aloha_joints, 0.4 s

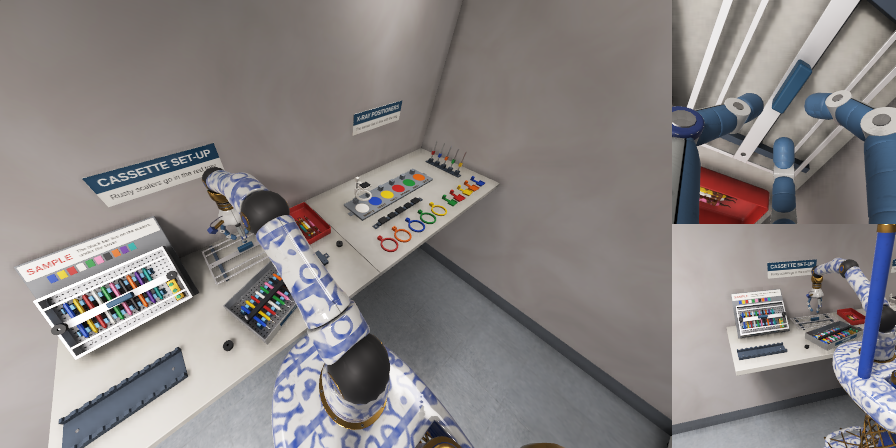R joints 2 57 8 52 -7 72 6, 676 14 97, -1 0 -100, 100 -2 -1, 37, tips 0 -26 147, 23 13 147, -23 13 146. Torso joints 556. Base. Camera 4 99 733, 55 -45 -71, -64 -77 0
[0.041, 0.995, 0.147, 0.915, -0.131, 1.253, 0.097, 0.26, 0.000, -0.026, 0.147, 0.023, 0.013, 0.147, -0.023, 0.013, 0.146, 0.556, 0.000, 0.000, 0.000]

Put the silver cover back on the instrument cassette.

[0.031, 1.055, 0.138, 0.852, -0.134, 1.237, 0.111, 0.26, 0.000, -0.026, 0.147, 0.022, 0.013, 0.147, -0.023, 0.013, 0.146, 0.556, 0.000, 0.000, 0.000]
